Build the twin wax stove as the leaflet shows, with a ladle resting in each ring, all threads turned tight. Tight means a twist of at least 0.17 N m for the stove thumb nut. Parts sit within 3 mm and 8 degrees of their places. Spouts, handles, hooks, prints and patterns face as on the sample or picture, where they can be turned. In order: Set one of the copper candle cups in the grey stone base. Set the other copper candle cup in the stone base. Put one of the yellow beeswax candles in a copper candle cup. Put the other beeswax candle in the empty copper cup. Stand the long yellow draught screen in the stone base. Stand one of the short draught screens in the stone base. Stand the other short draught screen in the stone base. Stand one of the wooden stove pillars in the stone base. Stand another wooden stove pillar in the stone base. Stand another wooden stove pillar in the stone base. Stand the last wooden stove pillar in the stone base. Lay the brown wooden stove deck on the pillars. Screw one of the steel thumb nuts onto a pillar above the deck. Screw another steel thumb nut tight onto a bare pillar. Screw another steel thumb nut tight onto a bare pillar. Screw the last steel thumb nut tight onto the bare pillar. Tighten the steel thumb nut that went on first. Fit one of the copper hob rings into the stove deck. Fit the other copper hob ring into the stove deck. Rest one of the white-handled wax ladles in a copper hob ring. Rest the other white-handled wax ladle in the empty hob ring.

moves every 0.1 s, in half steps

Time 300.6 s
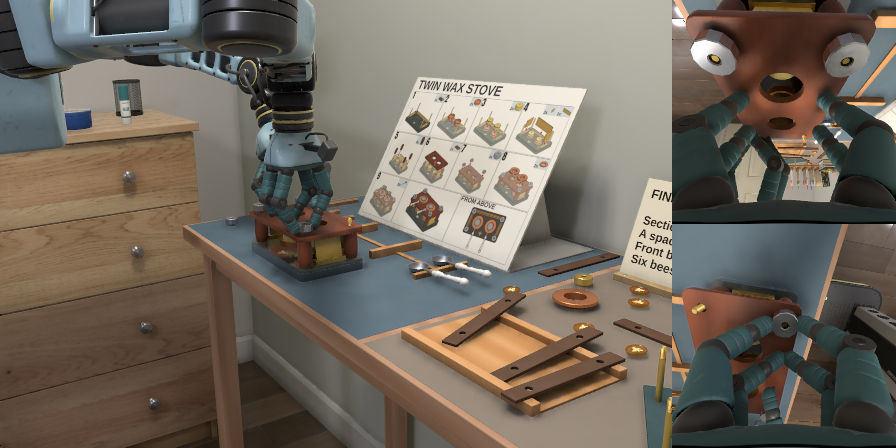C515 R485564501499600500417499444018t519484630i519518631m481506627r481495627e481490427 L483563523525588460586500552060t518537631i519461631m481462631r481538631e411499592

R521502509499646498500e503502510
R522500505499646498500e502502506 Li500496502
R523500500499648498500e500502500
R522500496500648500500e498502494
R520500491500648500500e497504488
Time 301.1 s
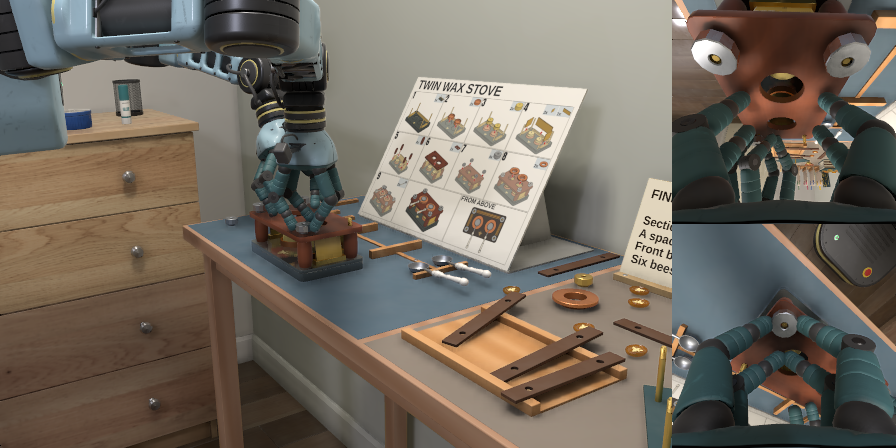C515 R489564501500600500410500545018t519483631i519518631m481506627r481495627e481490428 L483563524524588459586500552061t518538631i519462631m481462631r481538631e411499592

R518500489500636500500e496500491
R514500490500612500500
R509500494500580500500
R505500497500546500500 Li500495501
Lt501504500
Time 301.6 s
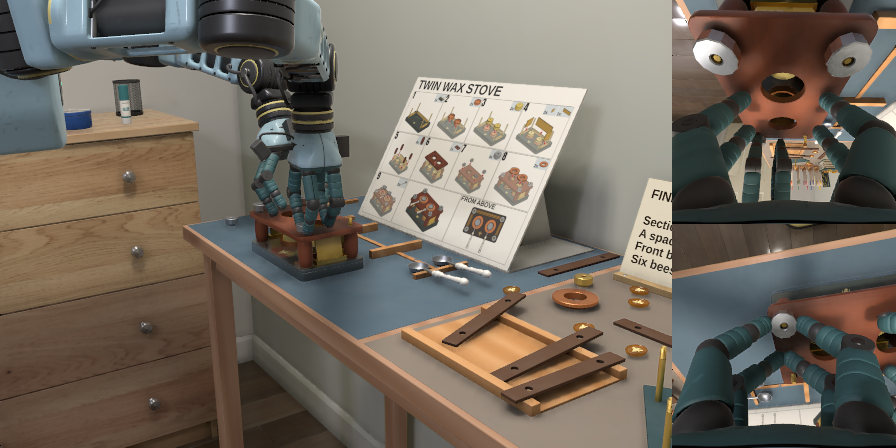C515 R491564499499600500462500593018t519483631i519517631m481506627r481495627e480491426 L483563524524588459586501552061t519539631i519462632m481462631r481538631e411499592

hold
Lt501503501
hold
hold
hold
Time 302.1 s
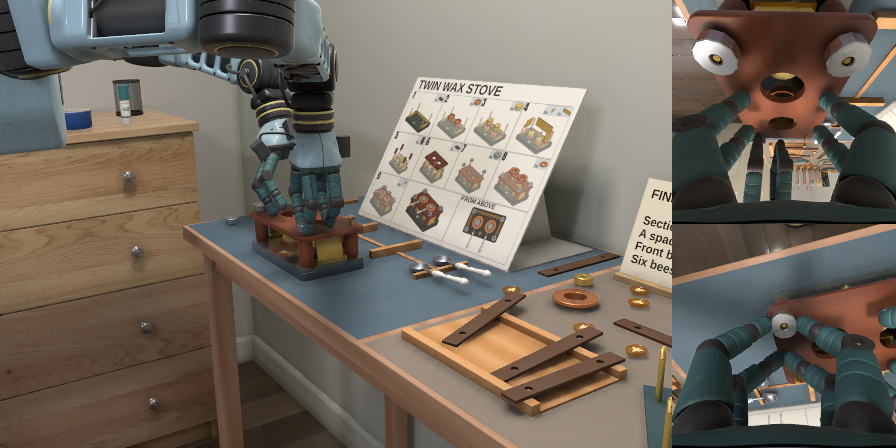C515 R492564498499600500467500594018t518483631i519517631m481506627r481495627e480491426 L483563524524588459585500552061t519539631i519462631m481462631r481538631e411499592

Lt501503500
Lt501502500
Rt500514495i500479491m500491495r500510495 Li500494500
Rt500505498i500492497m500496498r500504498
R501498502t500499500i500501500m500501500r500499500
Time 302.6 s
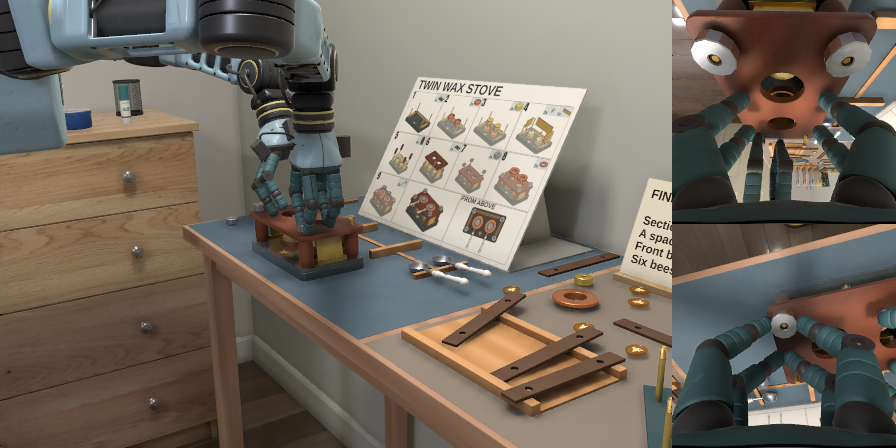C515 R492564498499600500467500594019t518482631i519518631m481506627r481494627e480491426 L483563524525588460585500552061t519539631i519462631m481462631r481538631e411499592

Rt500497500i500503500m500503500r500497500 Li500495501
R501496502500496500500t500496500i500505500m500505500r500495500 Lt501502501
R499498504500480500500t500494500i500507500m500511502r500489502
R496498507500456500500i500504500m500512503r500487503
R490500511500420500500t500498500m500511503r500488503
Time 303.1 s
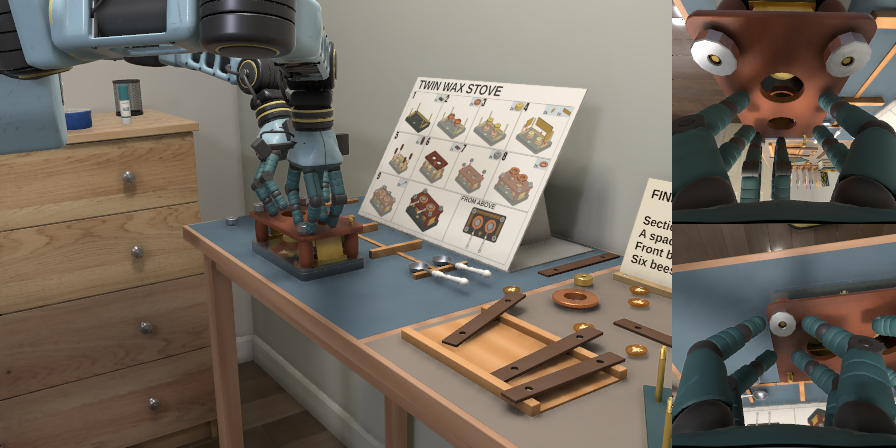C515 R491564499499600500454500589032t518475631i519524631m481517629r481483629e480491426 L483563524525588460585500552061t519539631i519462631m481462631r481538631e411499592

R487500514500388500500m500508502
R483502515500368500500t500501500i500499500r500495501
R483502513502360499500m500503501e503496512
R479500508502358499500e502494506 Lt501501501i500496502
R478500504500356500500e501492504
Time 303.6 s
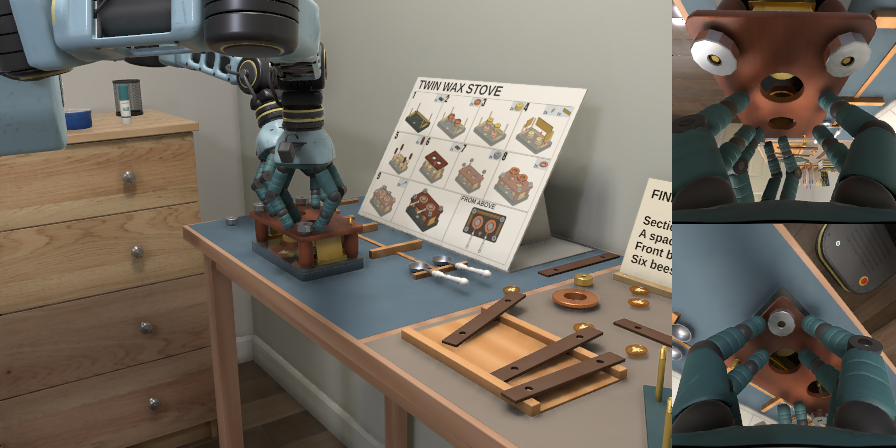C515 R488564502500600500401500514031t518476631i519523631m481523631r481477631e481490428 L483563524525588460585500552061t519538631i519461631m481462631r481538631e411499592

R477500498500356500500
R478502495500356500500
R481500491500356500500 Lt500501500
R484500486500356500500
R487502481501356502500e492496486
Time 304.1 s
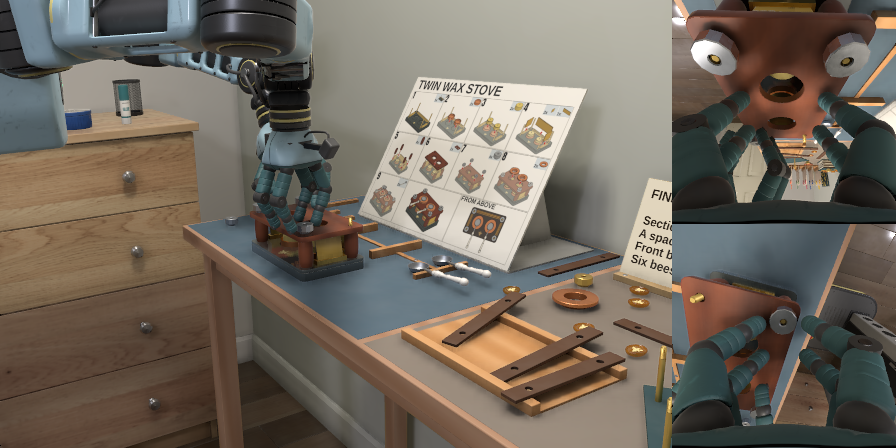C515 R483564500500600500437500422031t518476631i519523631m481523631r481477631e481490426 L483563524524588459585500552061t518538631i519461631m481462631r481538631e411499592

R491502480501356502500
R494500479500356500500
R498500478500356500500 Li500497501
R505500478500356500500
R509502479500356500500e491498482
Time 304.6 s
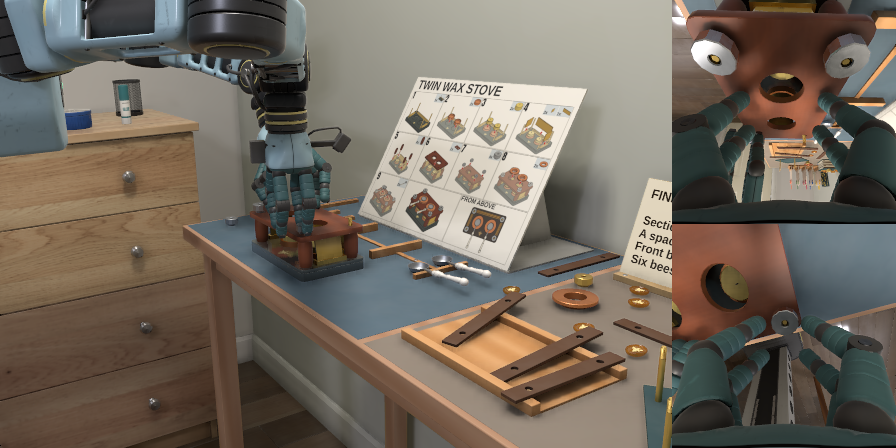C515 R483564495500600500535500406031t518476631i519523631m481523631r481477631e479490422 L483563524524588459585501552061t518538631i519461631m481462631r481538631e411500592

R514500482500356500500e492496486 Lt501501501
R516500483500356500500e493494489
R520502489500356500500
R521502492500356500500
R522500496500356500500 Li500498501
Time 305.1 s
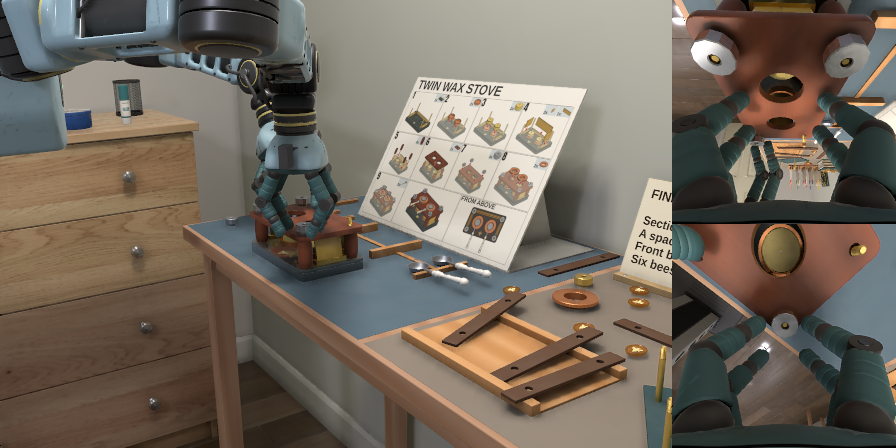C515 R486564492500600500599500483031t518476631i519523631m481523631r481477631e477490419 L483563524525588459585500552061t518538631i519461631m481462631r481538631e411500592

R523500500500356500500
R522500507500356500500e505494511 Lt502502500
R521502511500358500500t500505500i500495500m500496500r500504500e507492513
R518502512500378500500m500495500r500509500
R513500511500404500500t500505500i500495500r500504500
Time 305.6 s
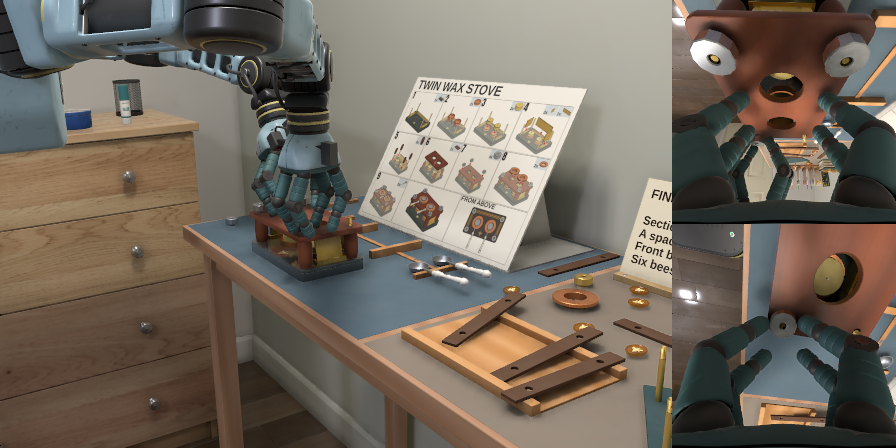C515 R490564494500600500569500572024t518480631i519520631m481520631r481481631e478489421 L483563523524588459586500552061t519538631i519461631m481462631r481538631e411499592

R506502507500440500500i500495500m500495500r500504500 Li500499500
R503502503500472500500t500499500i500495500m500495500r500504500
R500502500500508500500t500501500i500499500m500499500r500501500
R495502495500542500500t500507498i500490496m500492497r500508497 Li500499501
R490502492500580500500t500513495i500482492m500485493r500516493 Lt501501501
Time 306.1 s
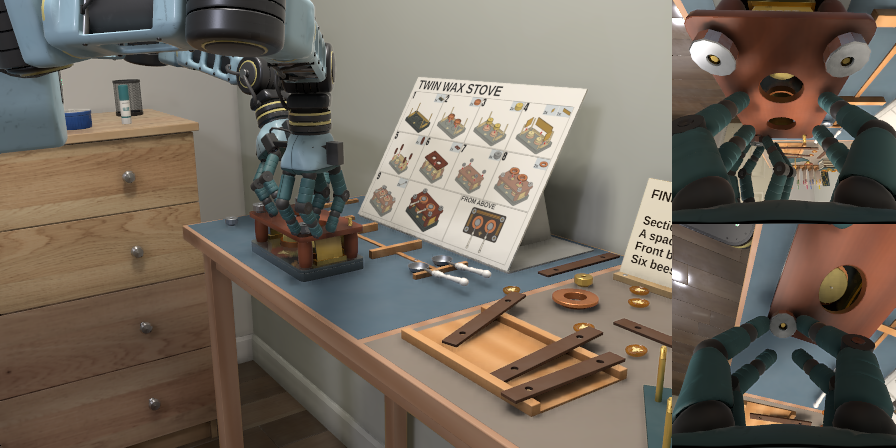C515 R491564494500600500565500576020t518481631i519518631m481514630r481487630e478490421 L483563523525588459586500552061t519538631i519461630m481462631r481538631e411499592

R485502489500612500500t500517493i500475488m500479489r500521489
R481500491498632501500i500476489m500483492r500516492e495498487 Li500500502
R478500493498642501500t500516494i500475488r500512494e496496491
R477500498498644501500i500475489r500511495e498496499
R476500502500644500500e499500498
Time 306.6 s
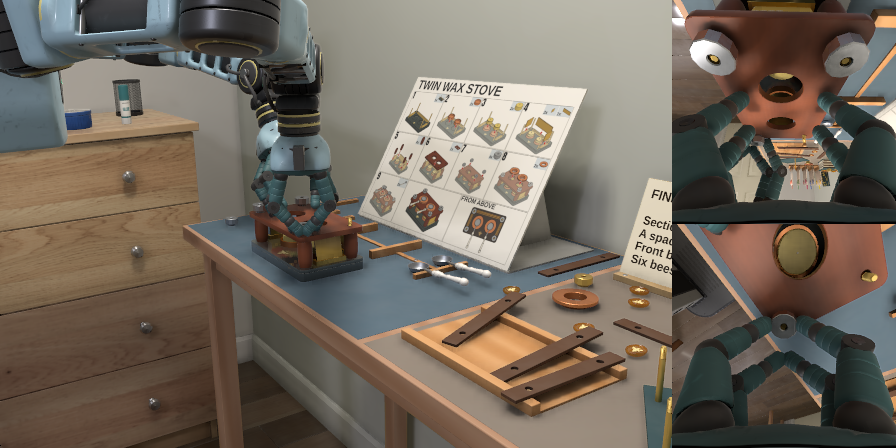C515 R487565492500600500600500501018t518483630i519517631m481506627r481495626e477490420 L483563523525588459586500552061t519538631i519461631m481462631r481538631e411499592

R477500508500644500500e501502504 Li500501501
R478500512500644500500e504500509
R482502517500644500500e507502511
R484500519500644500500e508502514
R490502523501644502500e510500522 Li500502501
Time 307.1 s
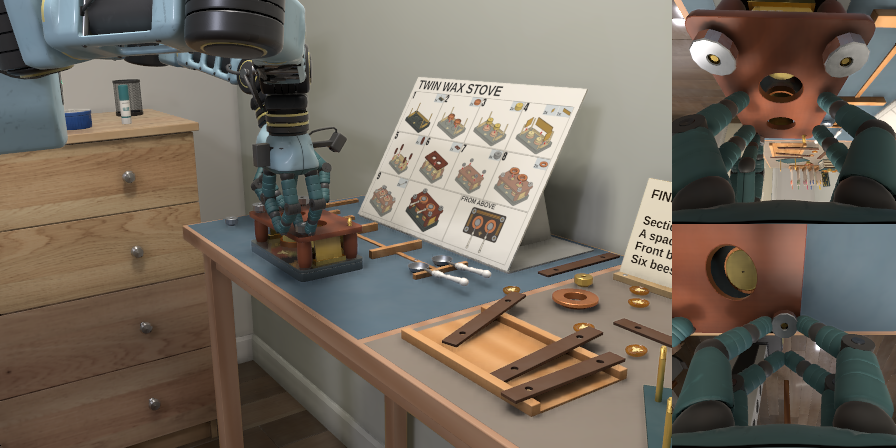C515 R483564495500600500543500410018t518483630i519518631m481506627r481495627e478490421 L483563523525588459586500552061t519538631i519461631m481462631r481538631e411499592

R494500524500644500500
R498500525500646500500
R504500524500646500500
R509502525500646500500
R512502522500644500500e509498518
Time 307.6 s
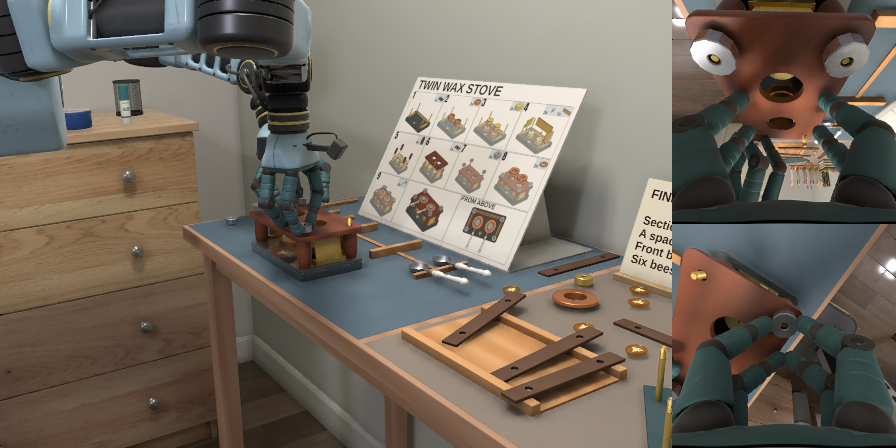C515 R483565499500600499443499418018t518483630i519518631m481506627r481495627e480491425 L483563523525588459586500552061t519538631i519461631m481462631r481538631e411499592

R515502519500644500500e507496519 Li500503502
R519500516500644500500
R521500511500644500500
R522500507500644500500
R523502502500644500500 Li500503501
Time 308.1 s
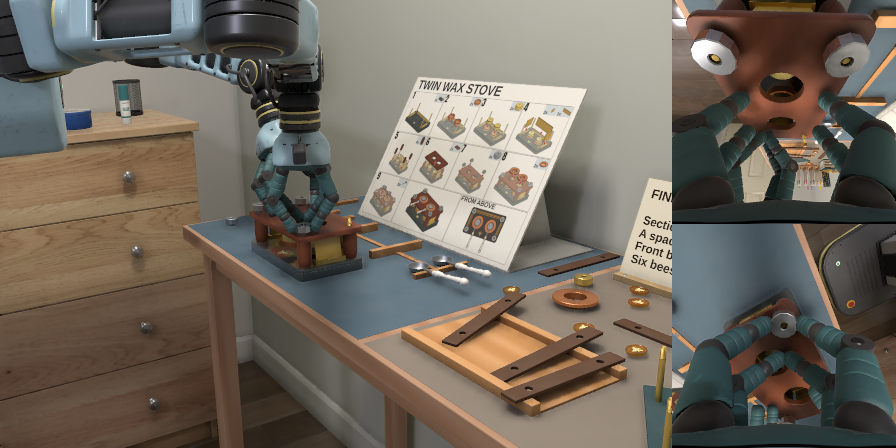C515 R487565501499600499400499506018t518483630i519517631m481506627r481495627e481491428 L483563523524588459586500551061t519538631i519461631m481462631r481538631e411500592

R522502498499644498500e499502498
R521502492499646498500e497500490 Lt501501500
R520502489499642498500e496496486
R515502488500624500500 Li500503501
R512502491500596500500
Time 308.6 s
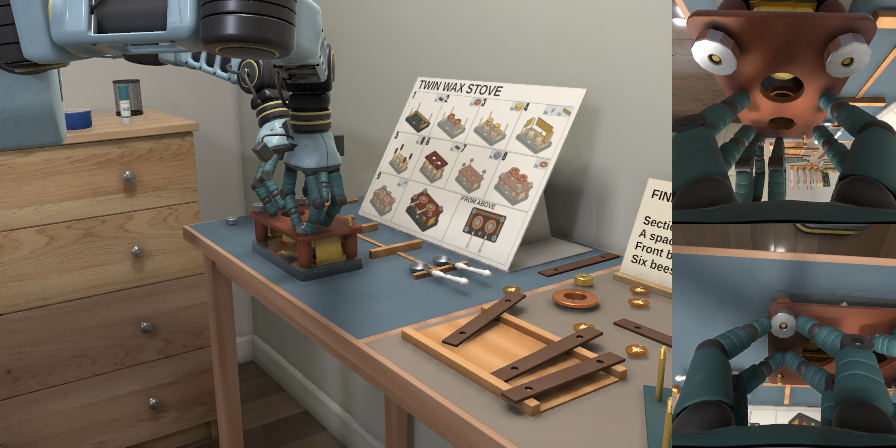C515 R491565499500600500450500586018t518483631i519517631m481506627r481495627e481491426 L483563523524588459586501552061t519539631i519462631m481462631r481538631e411499592

R507502494500560500500
R503500497500530500500
hold
Lt501499500
Lt501499501
hold
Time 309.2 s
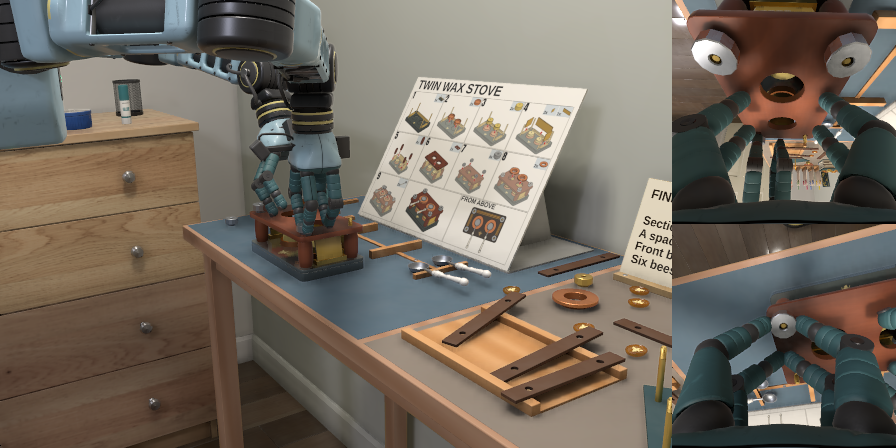C515 R491565498499600500467500595018t518483631i519517631m481506627r481495627e480491425 L483563524524588459586501552061t519539631i519462631m481462631r481538631e411498592

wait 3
Lt501499500
Rt500509497i500486495m500494497r500506497
R501500502t500501500i500499500m500499500r500501500
R501498502t500498500i500502500m500502500r500498500 Lt501498501
Rt500496500i500504500m500504500r500496500
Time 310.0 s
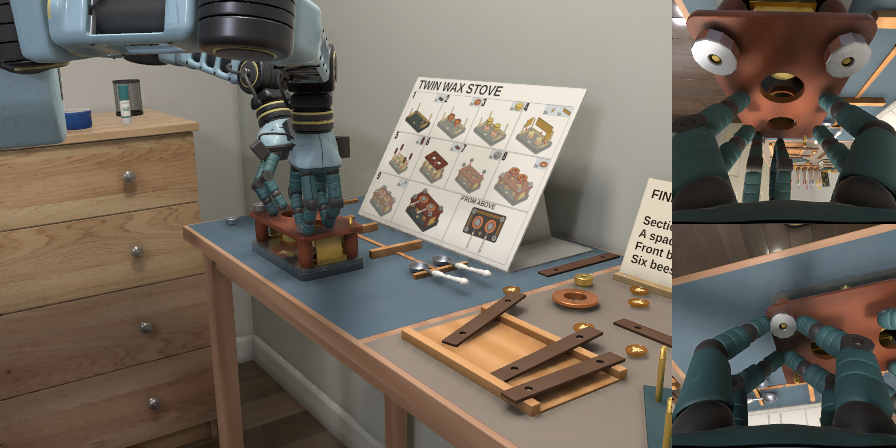C515 R491564498499600500467500594021t518481631i519518632m481507627r481493627e480491425 L483563524524588459585500552061t519539631i519462631m481462631r481538631e411498592

R499498502500492500500t500494499i500506499m500509501r500490501
R497498505500472500500t500494500m500512503r500488503
R494498508500440500500t500498500i500503500m500512503r500488503
R491500513500406500500r500491502 Lt501498500
R487502514500380500500m500506501r500494501
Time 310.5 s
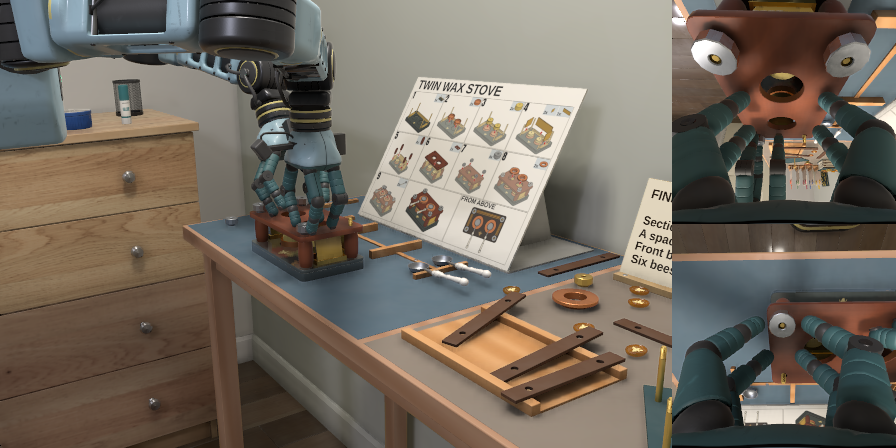C515 R491564499500600500449500586032t518475631i519523631m481519630r481482630e481491426 L483563524525588459585500552061t519538631i519462631m481462631r481538631e411498592

R483502515500366500500r500496501e504498509 Li500504500
R480502511500362500500m500502501e503492510
R479500506500360500500
R480500501500360500500
R479500497500360500500 Li500504501
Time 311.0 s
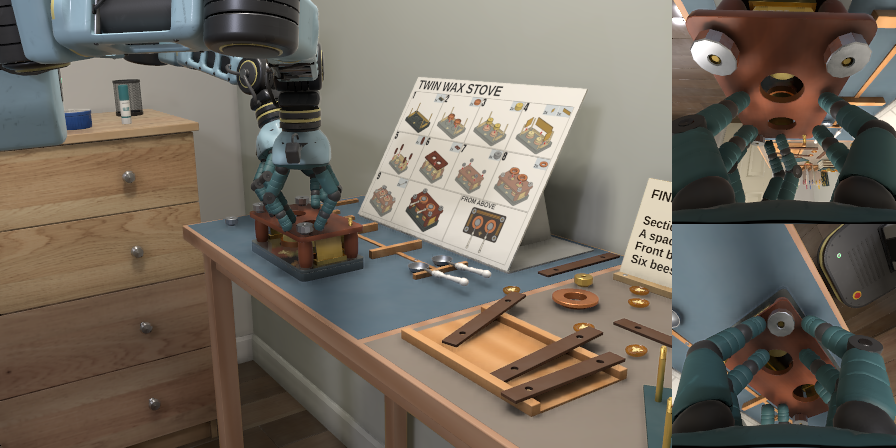C515 R487564501500600500400500498031t518476631i519524631m481523631r481477631e481491428 L483563523525588459585500552061t519539631i519462631m481462631r481538631e411499592

R480500495501360502500
R481502491501360502500e496496491 Lt501497501
R484502486501360502500e495496487
R487502483500360500500e494494483
R491500480502360499500e490496478
